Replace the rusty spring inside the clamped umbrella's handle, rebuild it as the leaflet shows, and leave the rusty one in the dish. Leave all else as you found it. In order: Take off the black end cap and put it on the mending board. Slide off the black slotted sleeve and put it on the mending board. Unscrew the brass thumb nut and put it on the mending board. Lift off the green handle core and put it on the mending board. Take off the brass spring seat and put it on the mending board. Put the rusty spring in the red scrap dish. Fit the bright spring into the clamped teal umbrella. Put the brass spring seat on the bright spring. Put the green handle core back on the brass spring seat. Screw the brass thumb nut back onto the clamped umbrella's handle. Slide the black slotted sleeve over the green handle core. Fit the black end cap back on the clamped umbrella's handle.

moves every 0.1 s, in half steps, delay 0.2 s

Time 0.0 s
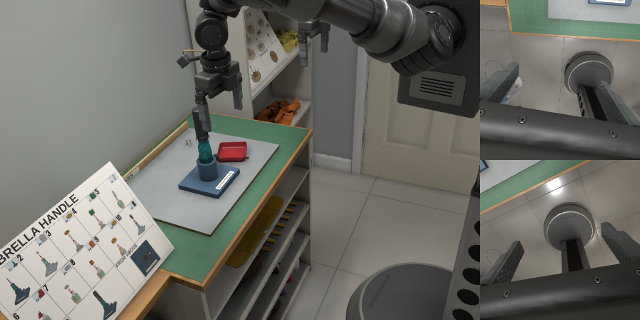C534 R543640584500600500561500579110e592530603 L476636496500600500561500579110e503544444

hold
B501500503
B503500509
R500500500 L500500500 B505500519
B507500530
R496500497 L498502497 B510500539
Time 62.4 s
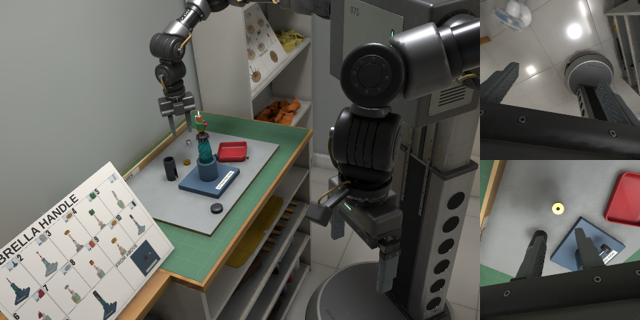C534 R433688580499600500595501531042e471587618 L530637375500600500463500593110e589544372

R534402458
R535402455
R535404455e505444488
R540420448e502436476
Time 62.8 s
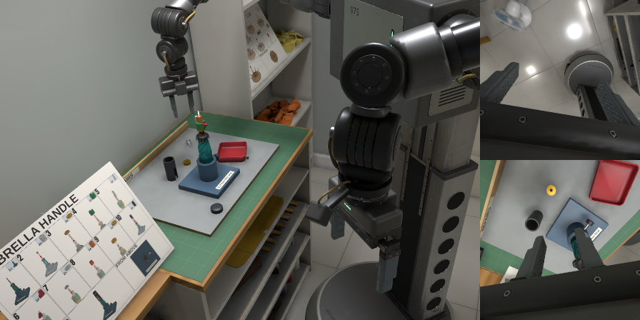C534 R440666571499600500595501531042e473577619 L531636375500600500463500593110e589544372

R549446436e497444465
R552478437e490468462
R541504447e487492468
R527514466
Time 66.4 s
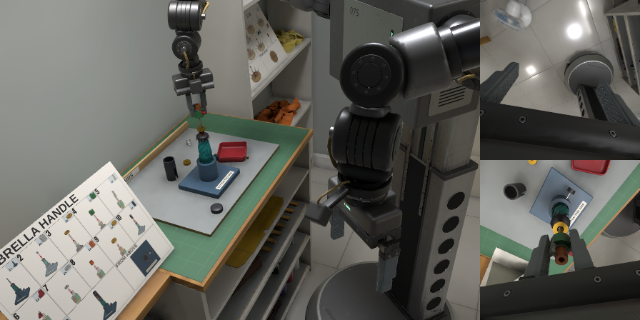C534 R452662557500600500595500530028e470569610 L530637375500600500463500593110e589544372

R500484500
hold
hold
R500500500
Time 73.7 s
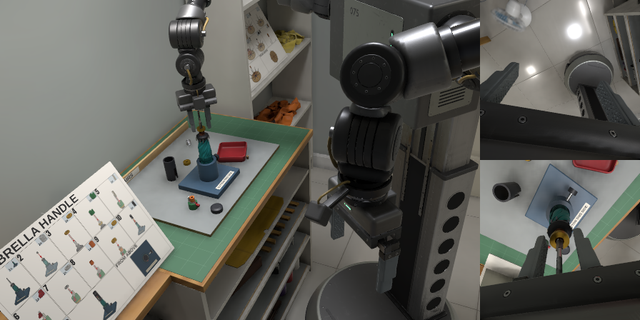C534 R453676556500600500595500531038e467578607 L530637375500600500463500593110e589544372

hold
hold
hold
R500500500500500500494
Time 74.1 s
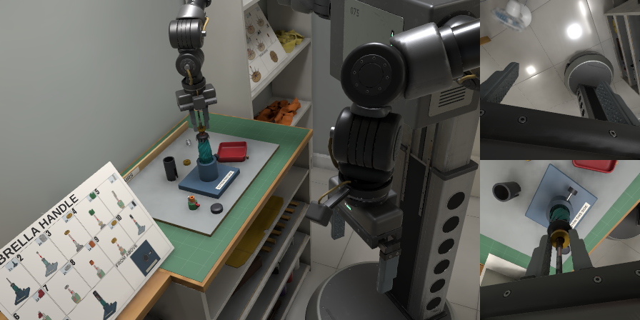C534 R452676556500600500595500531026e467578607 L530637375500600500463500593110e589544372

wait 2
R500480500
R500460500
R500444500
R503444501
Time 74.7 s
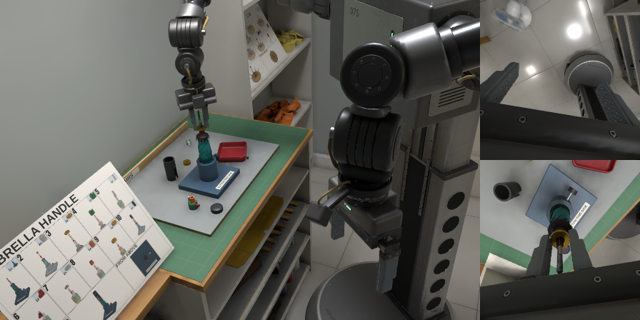C534 R452671556500600500595500531026e468576608 L530637375500600500463500593110e589544372

R502442499
R500440500
R499440498
R493444495
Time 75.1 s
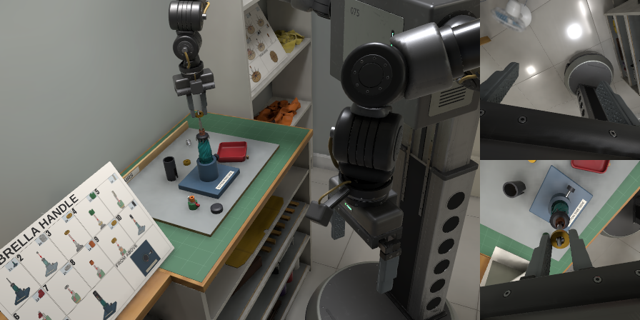C534 R452661555500600500595500531026e470570609 L531636375500600500463500593110e589544372

R470458475e497470470
R447482454e483484445
R437526446e471510429
R437568446e467538429
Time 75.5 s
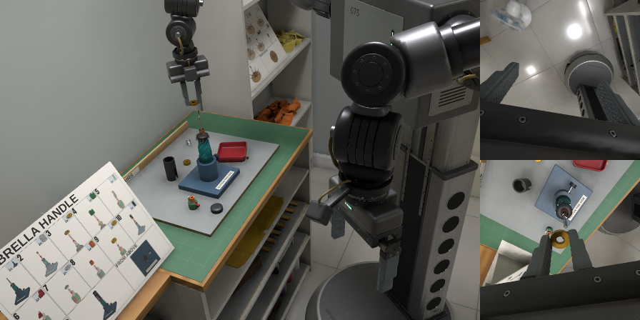C534 R447652551500600500595500531026e469564604 L531636375500600500463500593110e589544372

R444596453e467556434
R450604459498500501500e471564436
R454604464
R455604465
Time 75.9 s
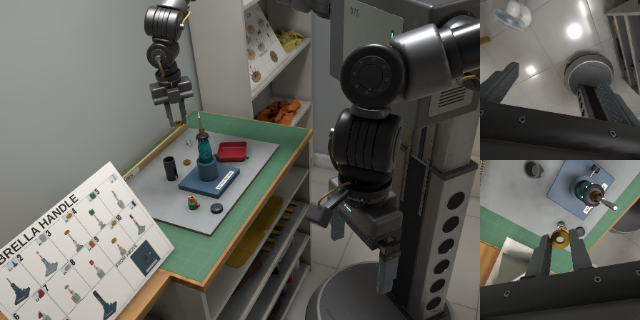C534 R435671540501600500595499530026e463574590 L530637375500600500463500593110e589544372

R458606466
R464610469
R473616476
R481618486
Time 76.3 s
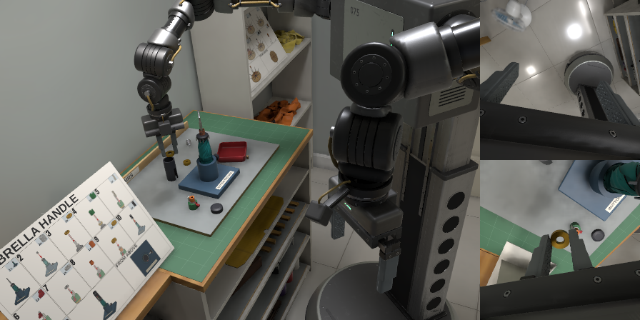C534 R428689534501600500595499530026e460589576 L531637375500600500463500593110e589544372

R490620494
R495616498e513598465
R498602501
R501582502
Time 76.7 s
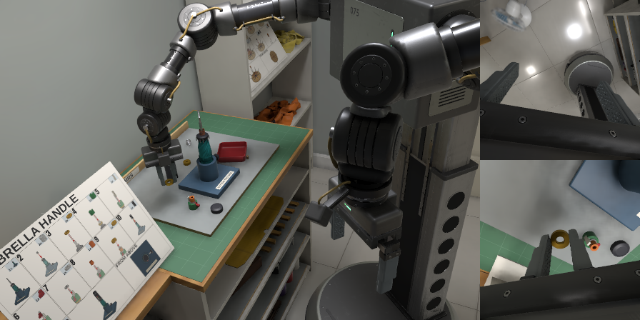C534 R425715532501600500595499531026e461607567 L531636375500600500463500593110e589544372

R501556502
R503534501
R501514502
hold
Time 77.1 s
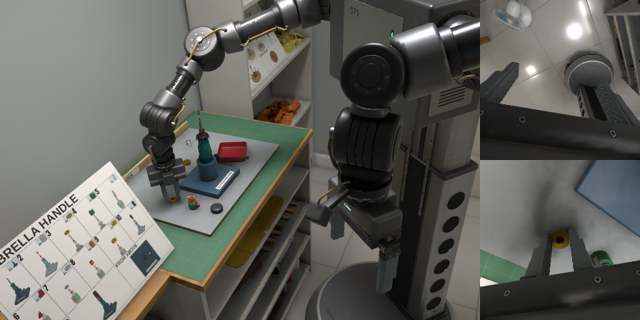C534 R425726532500600500595500530026e464617563 L530637375500600500463500593110e589544372

hold
hold
R500502500500500500513
hold
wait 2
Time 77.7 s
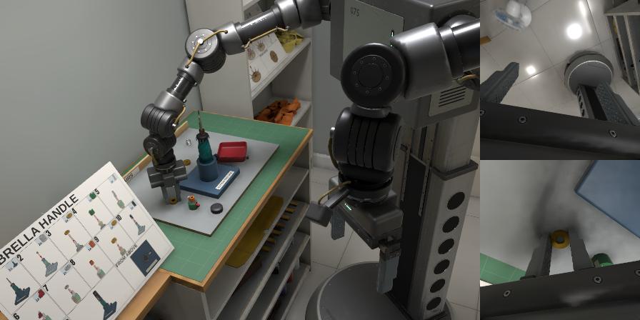C534 R425726532500600500595500531038e464618562 L531637375500600500463500593110e589544372

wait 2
R498486501
R500464500
R500434500503500501500
R501408502505500502500
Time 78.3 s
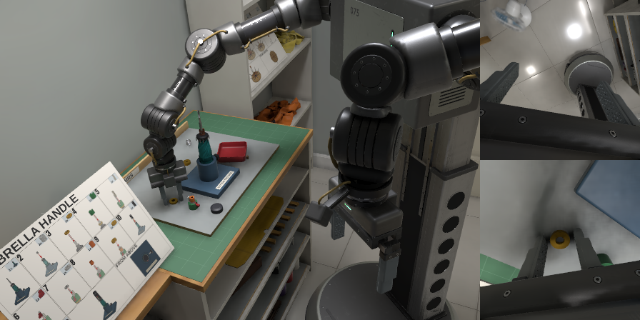C534 R425723532500600500595500531039e463615564 L530637375500600500463500593110e589544372

R504388503508500502500
R508380507508502502500
R516382512508500502494
R522384520508500502500
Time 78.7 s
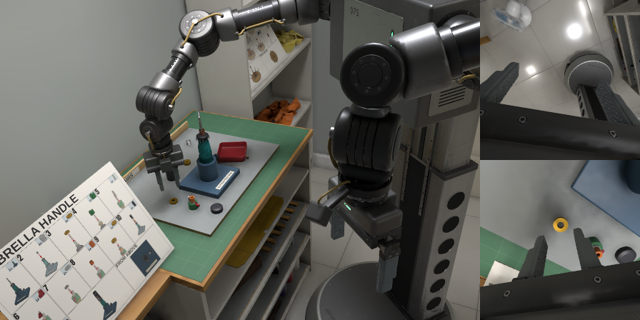C534 R425705532498600504595501531039e460599569 L530636375500600500463500593110e589544372

R532386528509500500500
R540390535509500500500
R545394539508500502500
R548396540508500502500e517412539
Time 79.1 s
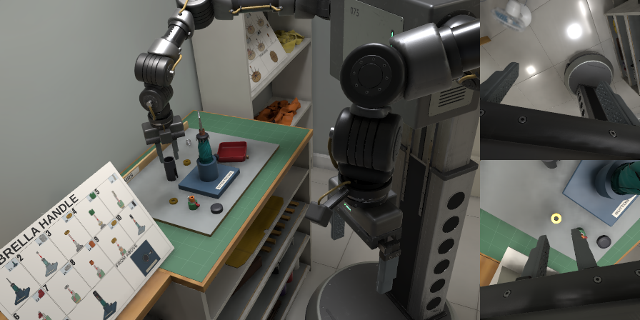C534 R430682536497600509595500530033e460583578 L530637375500600500463500593110e589544372

R549396542510500501500e525398532
R551396542509500500500e532394528
R560418549509502500500
R572452558509502500500
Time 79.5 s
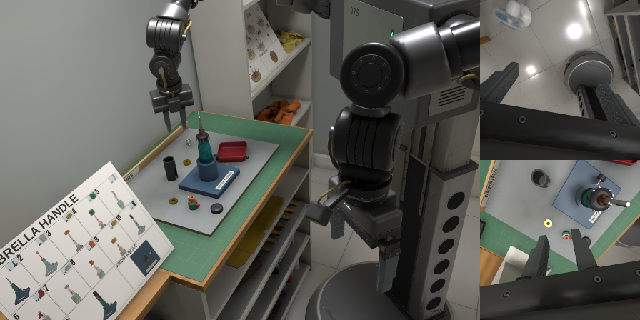C534 R439661544494599514595501531033e465564586 L530636375500600500463500593110e589544372

R564496556507500501500
R538540536504500500500e494530526
R516568516e483550503
R504578503
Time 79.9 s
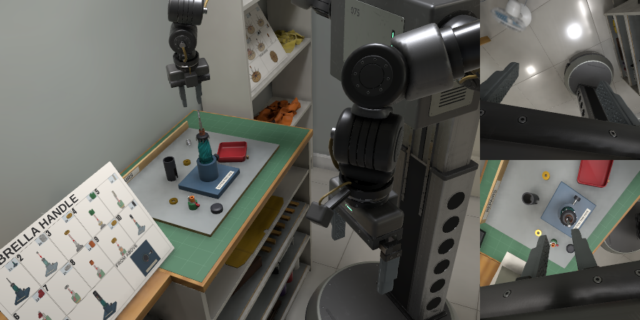C534 R452656555493598519595501531033e468561595 L531636375500600500463500593110e589544372

R499576498
R501572497
R503564501
R502556503
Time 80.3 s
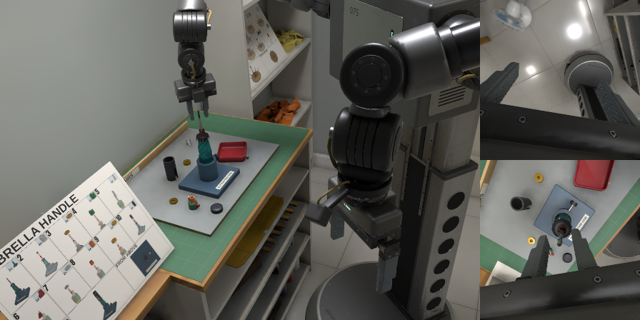C534 R452671555494598520595500530033e464571593 L530637375500600500463500593110e589544372

R499538503
hold
hold
R502498499
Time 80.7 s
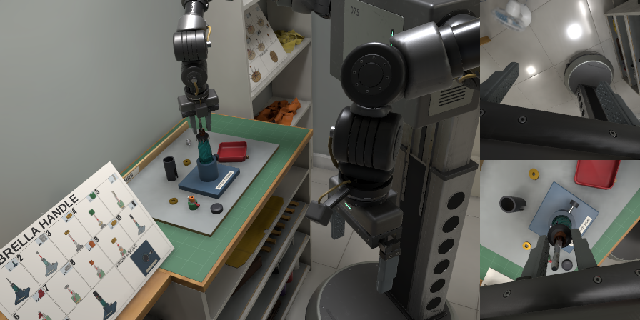C534 R452679556494598520595500530033e463577592 L530636375500600500463500593110e589544372

R502498499500500500481
hold
hold
hold
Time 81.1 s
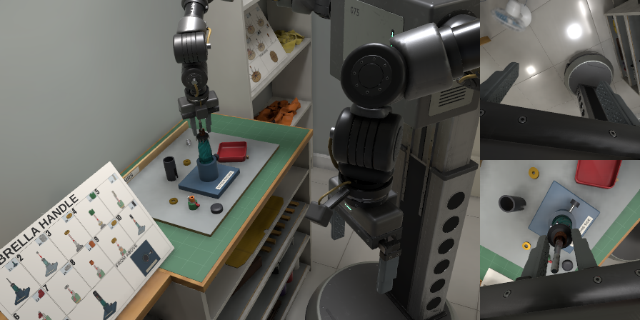C534 R453679556494598520595500530033e463577591 L531636375500600500463500593110e589544372

hold
hold
hold
hold
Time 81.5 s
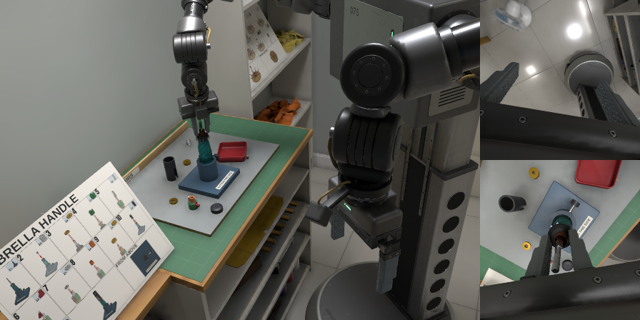C534 R452679555494598520595500530017e463577591 L531637375500600500463500593110e589544372

hold
R500500500500500500496
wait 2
R501480502
R501460502
R500442500
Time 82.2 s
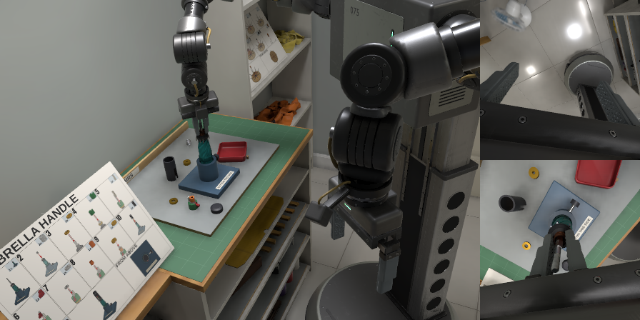C534 R452678556494598520595500530017e463577592 L530637375500600500463500593110e589544372

R500436500e513452507
R500430500
R500430500e518440504
R500430500e521434500
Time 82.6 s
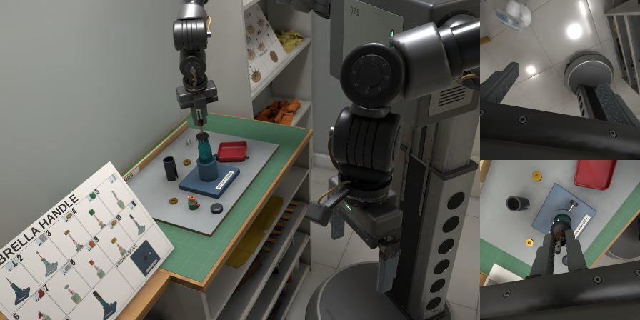C534 R452666556493598520595500530017e465568594 L531637375500600500463500593110e589544372

R503434505e523440503
R514444524
R527462549
R536504569
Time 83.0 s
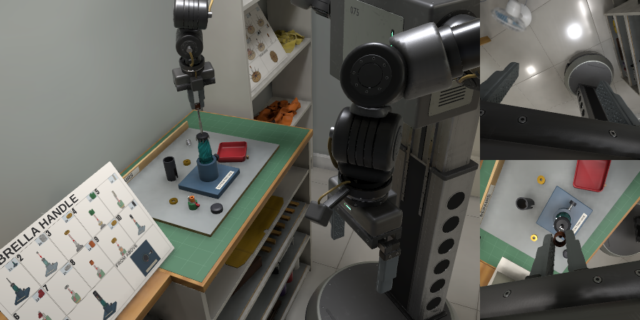C534 R453652557493598520595500530017e470556596 L531637375500600500463500593110e589544372

R539546577
R536578572
R530588561
R529592555
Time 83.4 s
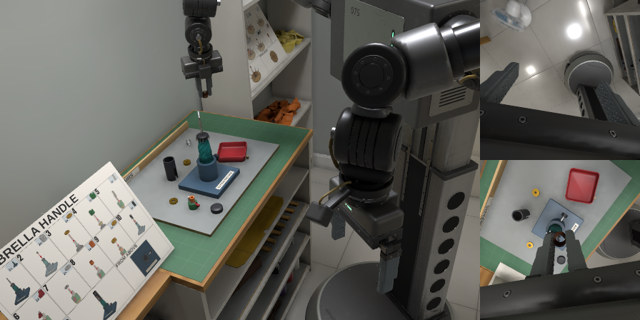C534 R461659571494598520595500530017e472562609 L531636375500600500463500593110e589544372

R531592556
R530592554
R529594552
R524598546e512586542
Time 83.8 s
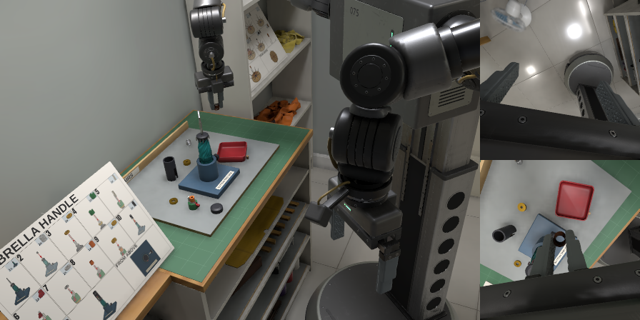C534 R466677582494598520595500530017e472576618 L531637375500600500463500593110e589544372

R520602539e512598537
R514606529e514600529 Le502500499
R508602518e511588512
R505584509e510574506
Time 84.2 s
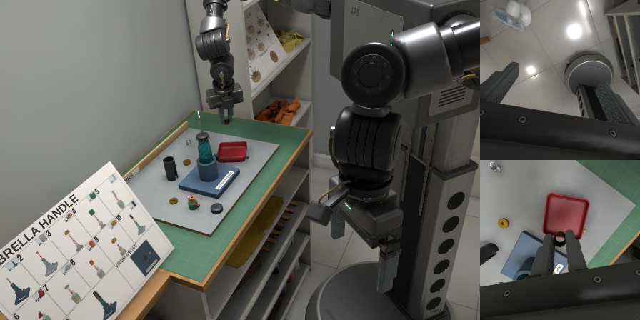C534 R470695590494598520595500530017e475594625 L531636375500600500463500593110e589544372

R504562503
R500532500
R500512500
hold
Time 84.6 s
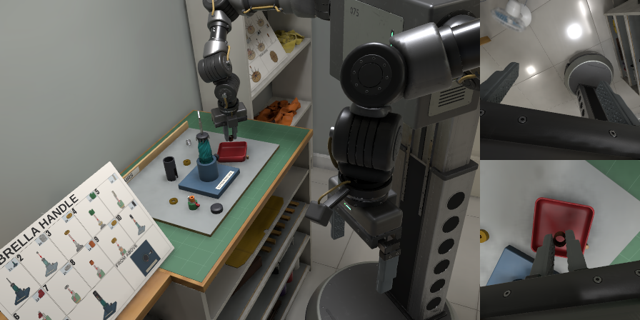C534 R471712592494598520595500530017e476605625 L530636375500600500463500593110e589544372

hold
hold
R500514500
R500532500
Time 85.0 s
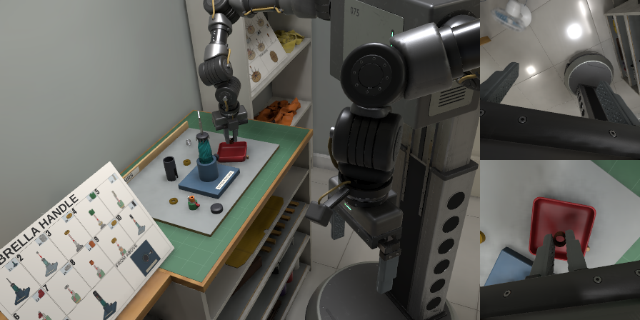C534 R471712592494598520595500530017e476605625 L531636375500600500463500593110e589544372

R500544500
R499542498
R500538500
R501530502
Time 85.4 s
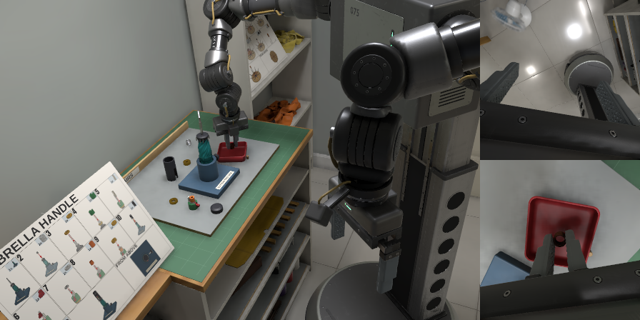C534 R471720591494598520595500530017e475609623 L530636375500600500463500593110e589544372

R500518500
hold
hold
hold
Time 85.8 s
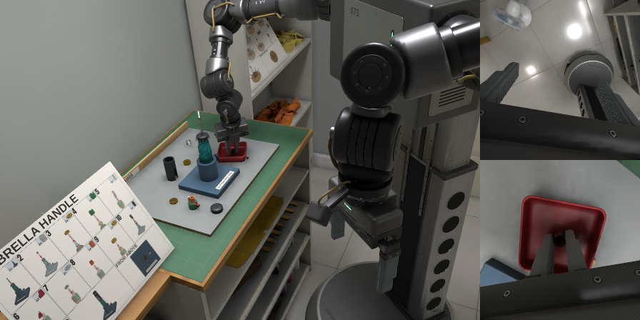C534 R471723592494598520595500530017e475612622 L531636375500600500463500593110e589544372

hold
R500500500500500500515
hold
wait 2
R500498500
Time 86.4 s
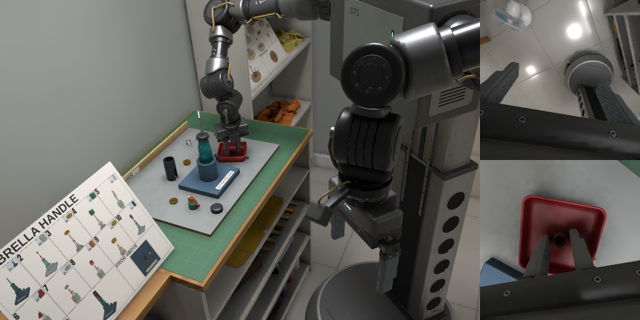C534 R471723592494598520595500530032e475612622 L531636375500600500463500593110e589544372

R500482500
R498462501500502500500
R484446509496510500500
R465444520492520498500
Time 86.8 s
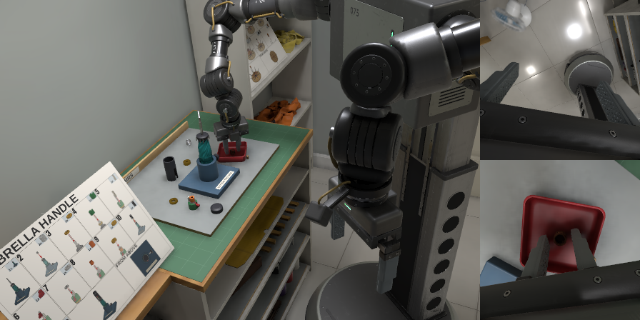C534 R471719592494598520596500529032e476610623 L530636375500600500463500593110e589544372

R442464535489526497500
R424490545490526499500
R414502551490526499500
R410504553490528499500
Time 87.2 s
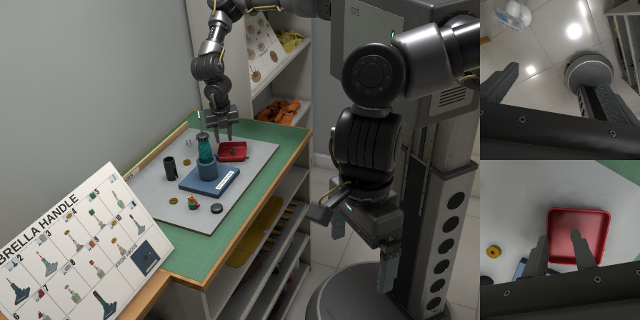C534 R458713599498599513599500513032e480604631 L531636375500600500463500593110e589544372

R409504551488528500500e499496498
R410504553489528501500
R411504550489526501500
R421506547490524503500
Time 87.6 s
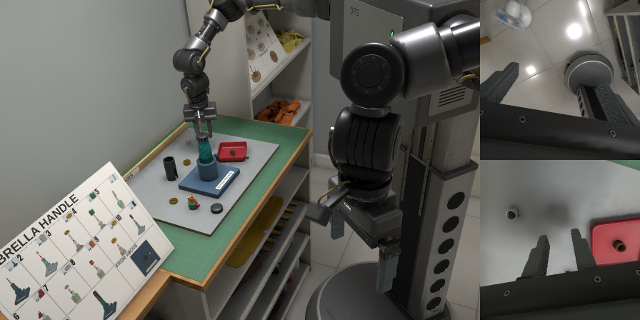C534 R442713608501600507600500495032e480604631 L530636375500600500463500593110e589544372

R442516535492522502500
R463526521495518503500
R486522508
hold
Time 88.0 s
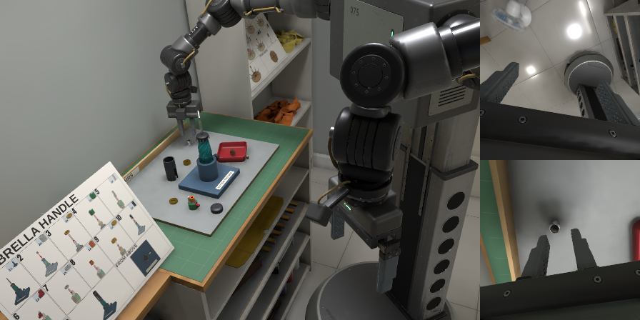C534 R430716615501600501598500480032e477608626 L530636375500600500463500593110e589544372

hold
hold
hold
R501516502
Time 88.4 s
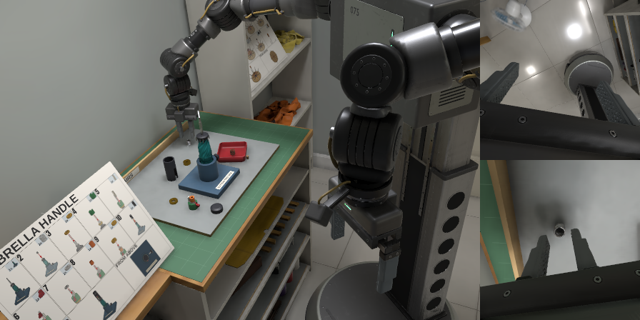C534 R429718615500600500598500479032e477609625 L531636375500600500463500593110e589544372

R502530503
R502534503
R500526500
R500516500
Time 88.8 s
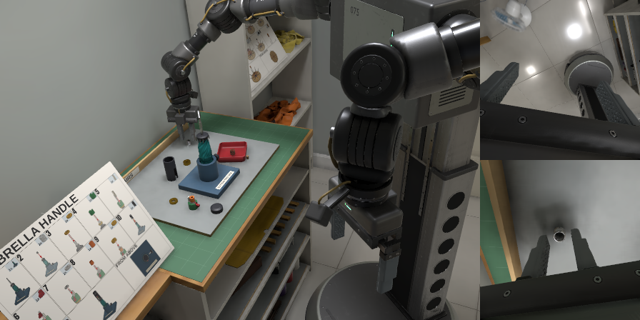C534 R430722616500600501598500479032e476612624 L531636375500600500463500593110e589544372

R500506500
hold
R502500499500500500481
hold
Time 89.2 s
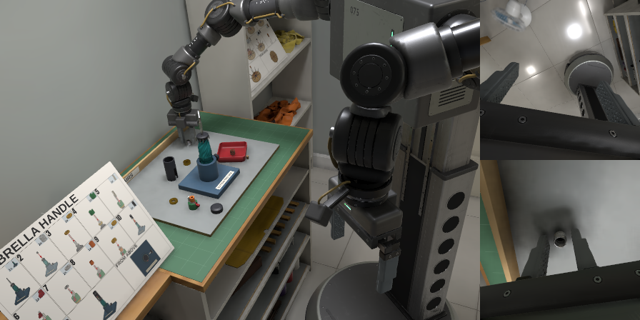C534 R430724616500600501598500479032e476613623 L531636375500600500463500593110e589544372

hold
hold
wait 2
R500480500
R500460500
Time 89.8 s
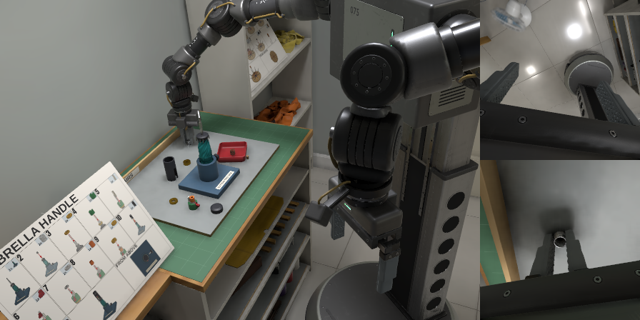C534 R430724616500600501598500479017e476613623 L531636375500600500463500593110e589544372

R500434500
R502420499
R503402496
R505394488499500498500
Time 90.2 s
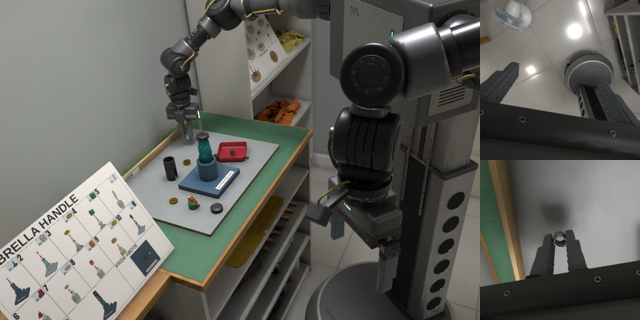C534 R430713615499600501598501479017e478606628 L530636375500600500463500593110e589544372

R509394475
R514398460
R521404444
R525414431e501458502
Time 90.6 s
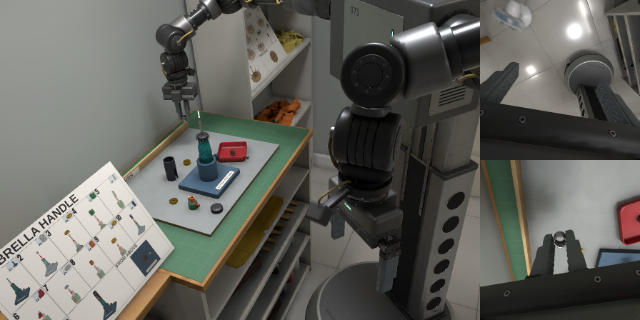C534 R432689610499600500598501479017e481595634 L530636375500600500463500593110e589544372

R529424422e494458494
R531430416e488456484
R532430413e484450475
R532432413e482444469
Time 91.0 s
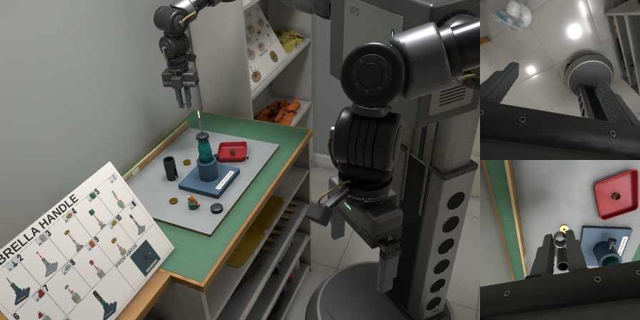C534 R438674594499600500598501479017e481586633 L531637375500600500463500593110e589544372

R532432413e482432460
R534432414e483438457
R532432413e483438454
R532440411e482442448
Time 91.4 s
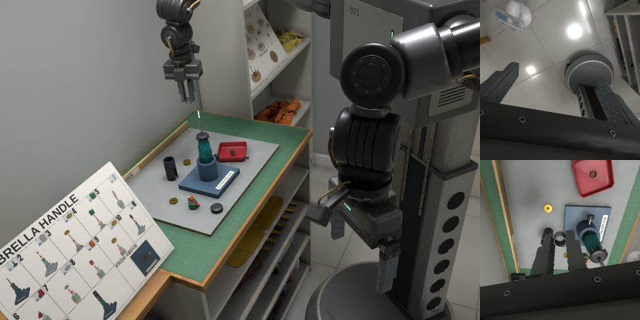C534 R444660577499600500598501479017e478574626 L531636375500600500463500593110e589544372

R533466408e477456439
R533494412e473480440
R526512432e475498452
R517518453e482502464
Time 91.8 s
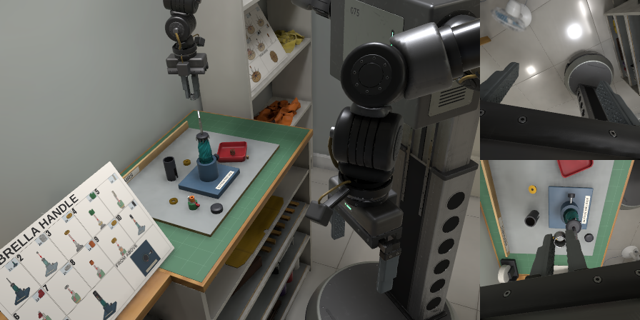C534 R451654560500600501598500479017e473566614 L531636375500600500463500593110e589544372

R508514477e491506484
hold
hold
hold
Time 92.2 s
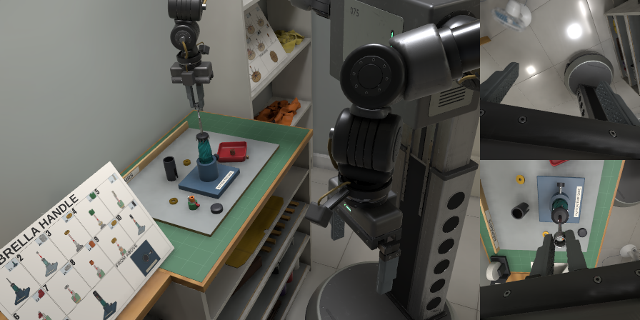C534 R452657555500600500598500479017e471567610 L530637375500600500463500593110e589544372

hold
R500504500
R500510500
R501526502
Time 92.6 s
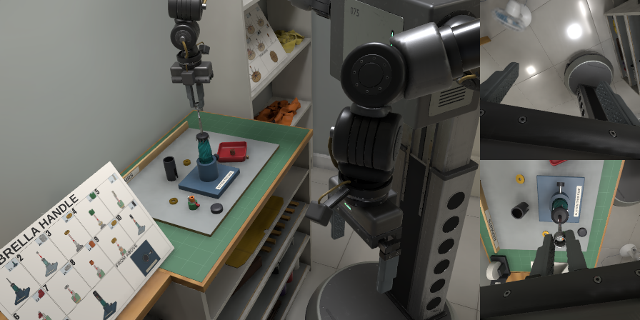C534 R453657555500600500598500479017e471567610 L531637375500600500463500593110e589544372

R501540502
R500550500
R500552500
R500552500
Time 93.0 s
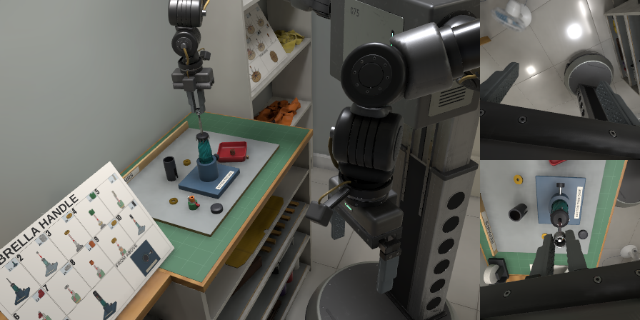C534 R453664556500600500598500479017e469571609 L531636375500600500463500593110e589544372

R500552500
R500552500
R500548500
R501536502
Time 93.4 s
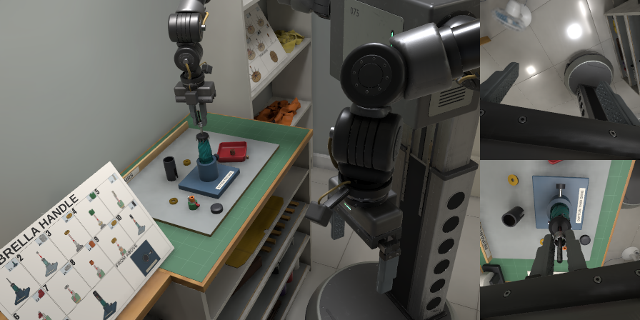C534 R453676556500600500598500479017e467578608 L531636375500600500463500593110e589544372

R500518500e497506495
Re499498498
R500502500
hold
